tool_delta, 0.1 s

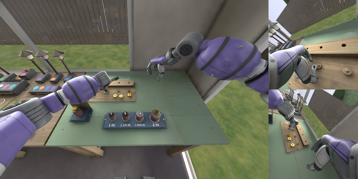R 114 324 398, -1 100 1, -65 -1 76, 48, tips 15 15 124, 24 78 125, 6 79 125, -10 40 66. L -221 511 444, 0 100 0, 64 0 -77, 17, tips 17 -24 107, 17 -69 108, 6 -43 74, -10 -40 66. Base. Head 0 48. Camera 528, 0 74 67, 100 0 0

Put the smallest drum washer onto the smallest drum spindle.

R500500500t500500500i500499500m500499500r500500499 L500500510500500500499t499500500i500500500m500500500r500500500 B500500500
